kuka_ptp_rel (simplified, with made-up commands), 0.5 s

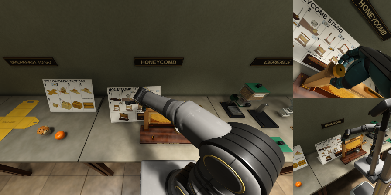R joints -34 -3 -1 119 -37 44 68, 425 164 300, -1 0 -100, 98 -20 -1, 39, tips 13 14 104, 20 65 105, 6 65 105. Torso joints 589. Base. Head 0 45. Camera 20 159 784, 71 0 -71, 0 -100 0

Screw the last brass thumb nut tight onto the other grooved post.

PTP_REL {A1 -10.72, A2 0.87, A3 -23.96, A4 -1.68, A5 55.07, A6 -2.45, A7 -92.84}
GRIP(39.3)
